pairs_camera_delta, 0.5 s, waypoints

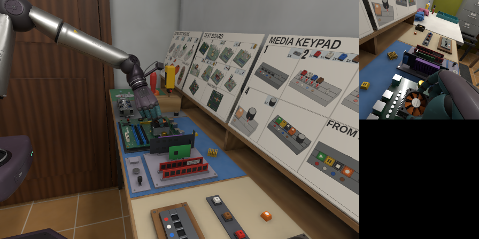R -77 5 778, 28 84 46, 32 37 -87, 28, tips 16 17 124, 16 76 125, 6 45 63, -10 43 56, -22 42 51. Base. Camera 372, 6 -92 -38

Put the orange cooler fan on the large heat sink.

position x=-1 y=+6 z=+3 rotation rx=-0.1 ry=-0.1 rz=+0.3 grip=-15 thumb thumb_x=+1 thumb_y=+29 thumb_z=-7 index index_x=+3 index_y=-28 index_z=-7 middle middle_x=+0 middle_y=+0 middle_z=+1 ring ring_x=+0 ring_y=+0 ring_z=+0 little little_x=+0 little_y=+0 little_z=+0 | base forward=+0 left=+0 turn_left=+0.0
